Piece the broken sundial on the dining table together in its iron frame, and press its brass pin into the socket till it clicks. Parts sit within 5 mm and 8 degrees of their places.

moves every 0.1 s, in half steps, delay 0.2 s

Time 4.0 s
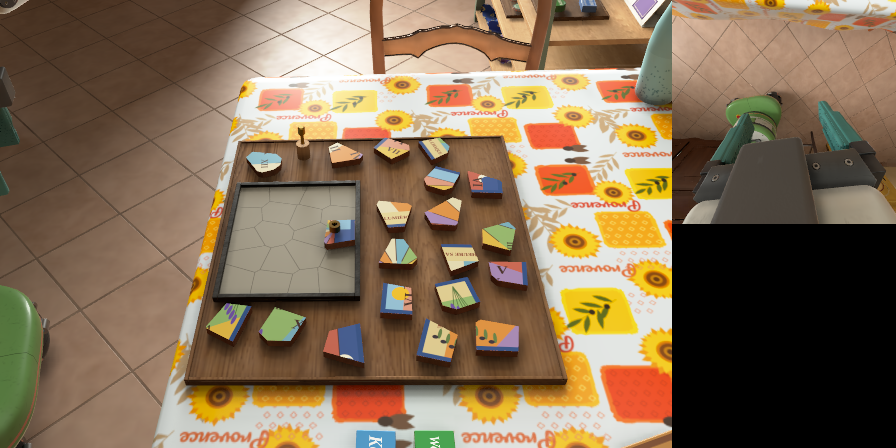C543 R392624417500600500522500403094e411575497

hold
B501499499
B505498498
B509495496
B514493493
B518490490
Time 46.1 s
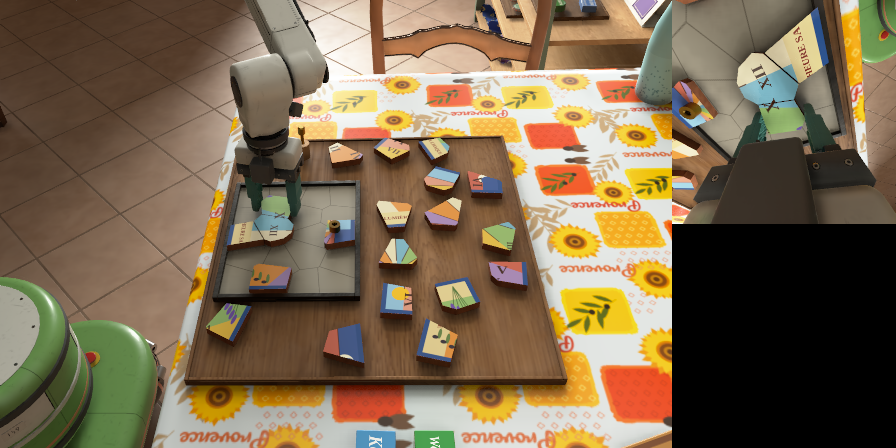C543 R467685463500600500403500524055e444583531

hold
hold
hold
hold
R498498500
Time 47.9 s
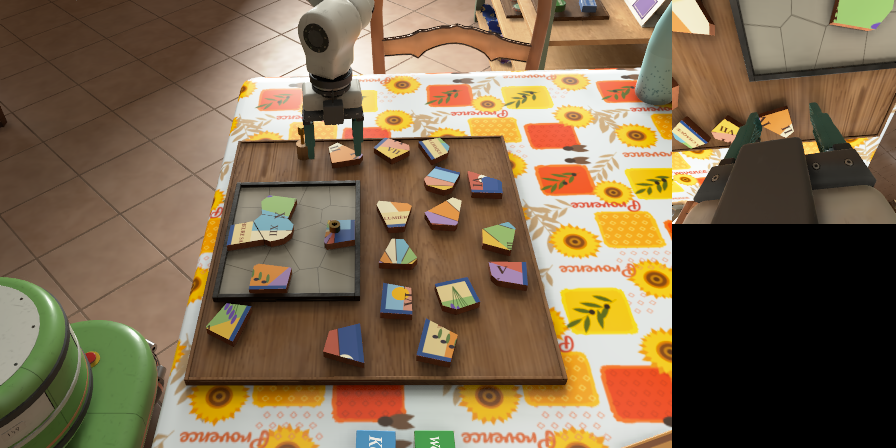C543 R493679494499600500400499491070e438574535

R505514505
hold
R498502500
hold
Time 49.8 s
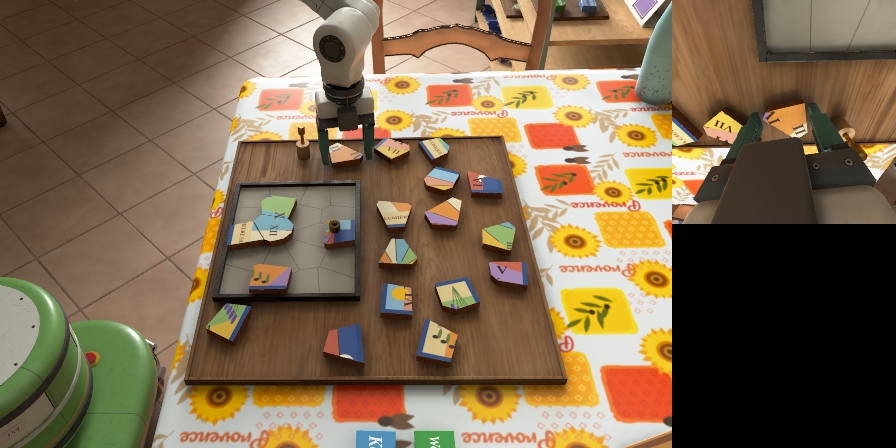C543 R496686499500600500401500486068e439580534

R500500500500500500490
R500496500500500500490
R500480500
R497462495500502500500
R490456471500506500500e505466505
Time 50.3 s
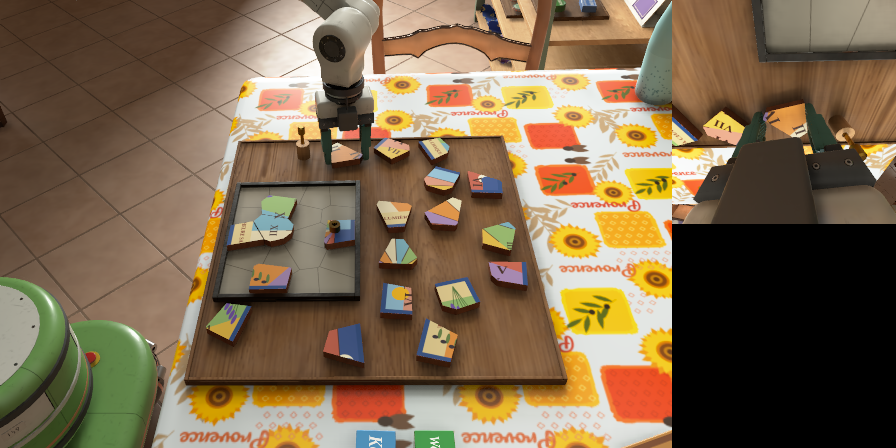C543 R496686499500600500401500486057e439580534

R479462444500510500500e514468501
R469474416500514500500
R462486398500518500500
R460494391500520500500
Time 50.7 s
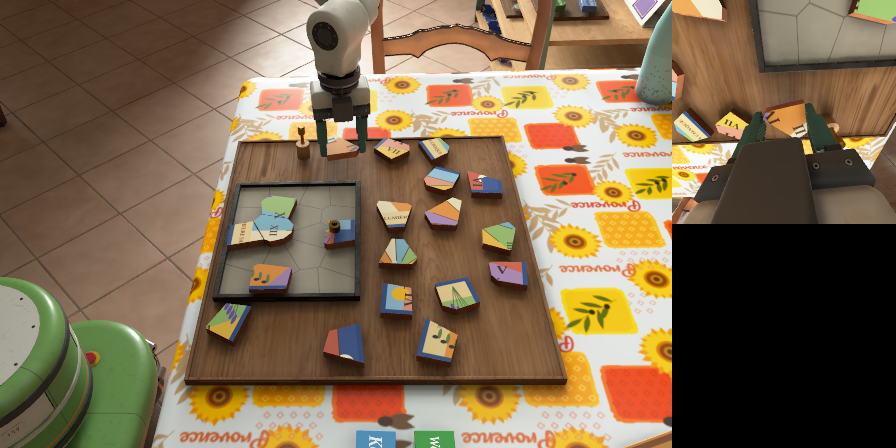C543 R494678493500600500400500490057e440573535

R458498391500520502500
R458498389500520502500
R460498389500520500500e562526458
R460500391500520500500e566530449
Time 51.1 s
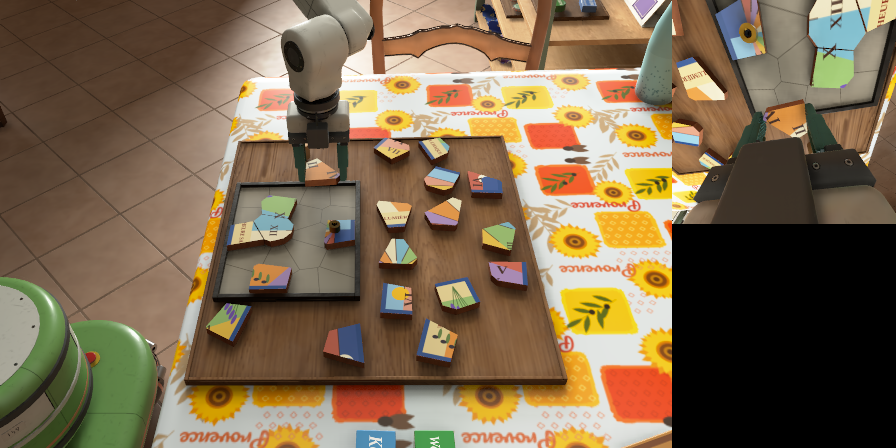C543 R486677470500600500400500504057e448575531

R459502393500520500500
R463502404500518500500
R470504420500514500500
R478508440500510500500
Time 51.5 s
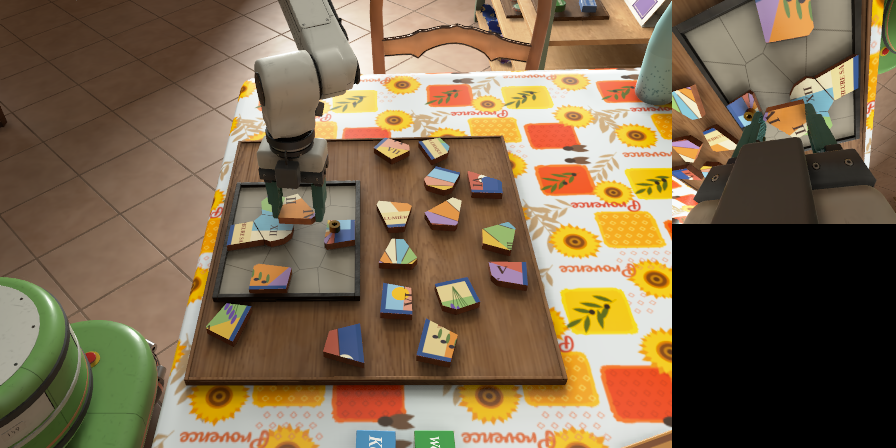C543 R477677447500600500402500519057e461582520

R484512458500508500500
R492514480
R497514493
hold
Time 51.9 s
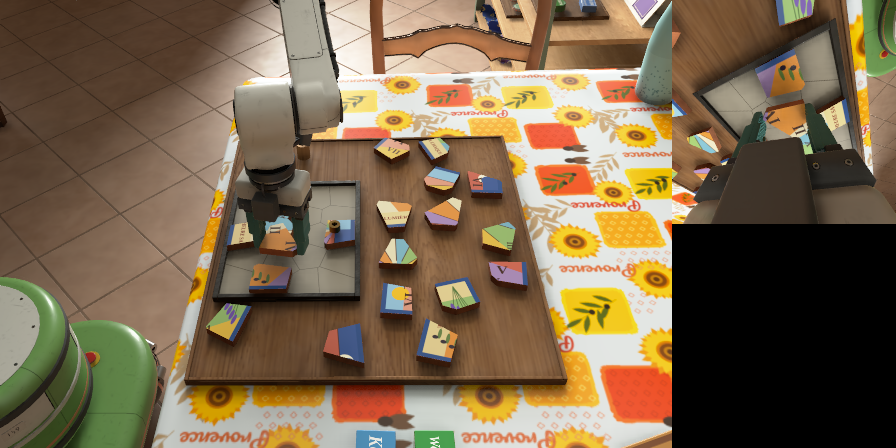C543 R472678434500600500404500526057e469589510

R500502500
hold
hold
R500502500
R500506500
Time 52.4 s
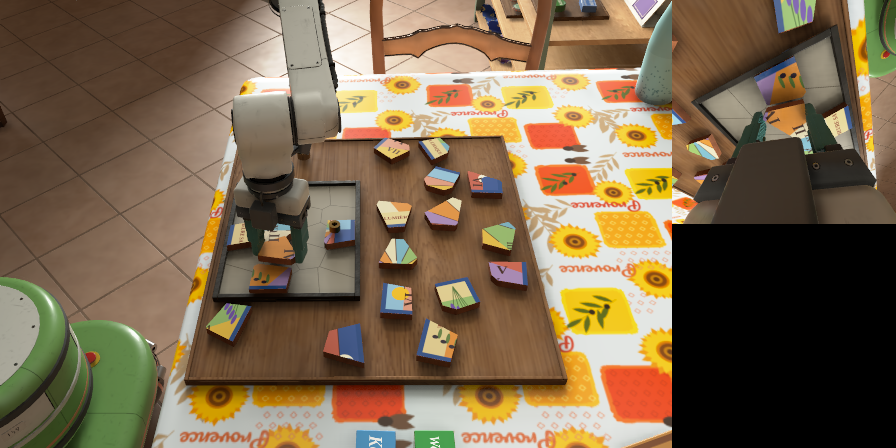C543 R471681433500600500404500528057e469591509

R500512500
R500516500
R500516500
R500514500
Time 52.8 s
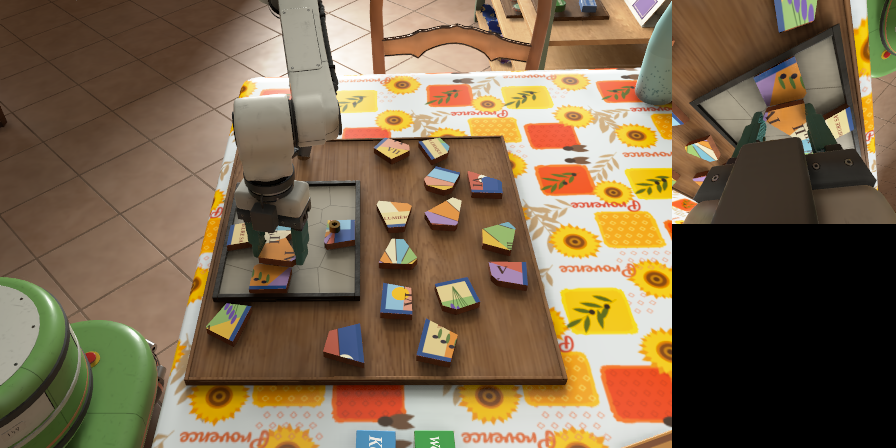C543 R471682433500600500404500528057e469591509

R500508500
hold
hold
R500502500500500500515
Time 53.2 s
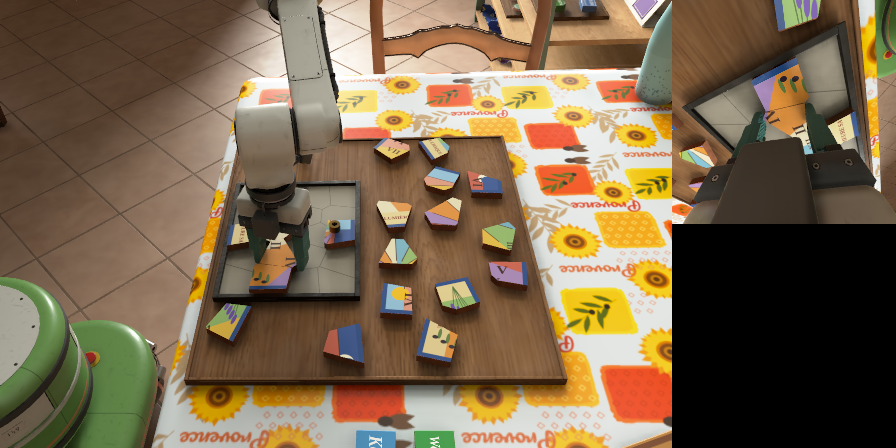C543 R471685433500600500404500528057e468593509

hold
hold
hold
hold
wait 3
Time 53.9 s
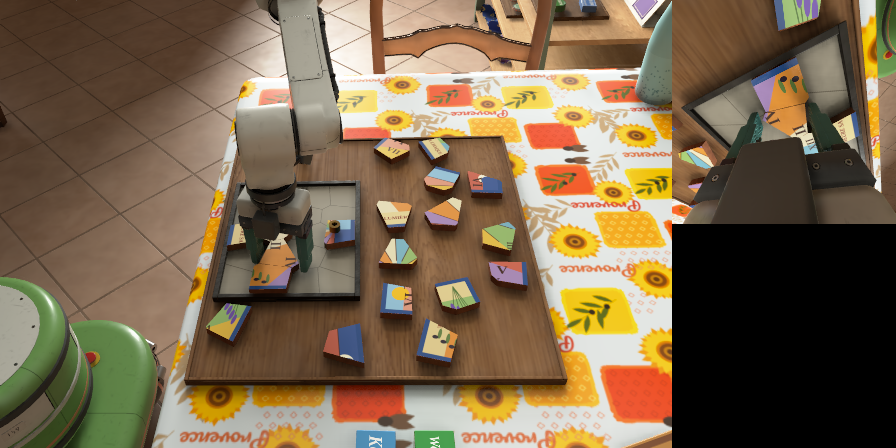C543 R471685433500600500404500528072e468593509

R500490500
R500476500
R512470490500492500500
R534472475500478500500
